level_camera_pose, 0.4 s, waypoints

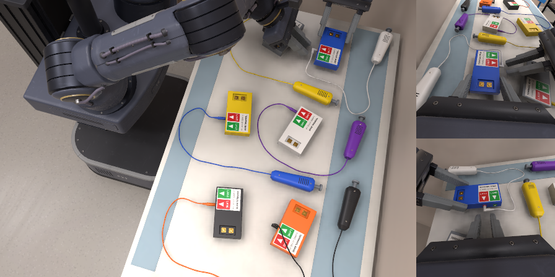R 254 805 561, 73 63 -26, -33 0 -95, 20. L 333 792 589, -25 62 -74, -95 0 32, 59. Base. Camera 1626, 1 94 35, 100 -1 0
R564701390573563474467500405020 L583698397475562426405500532059 B500500500

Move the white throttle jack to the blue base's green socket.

L583696397475562426405500532050
